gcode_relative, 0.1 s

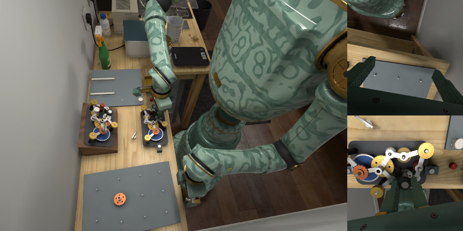R 331 -27 74, 1 1 -100, 15 -99 -1, 23. L 298 278 92, 0 1 -100, 9 100 1, 110. Base. Camera 449 394 731, -22 -50 -84, -97 23 12

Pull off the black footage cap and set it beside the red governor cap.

T1 G91 G1 X0.0 Y0.0 Z1.5 A0.0 B0.0 C0.0 S11.6
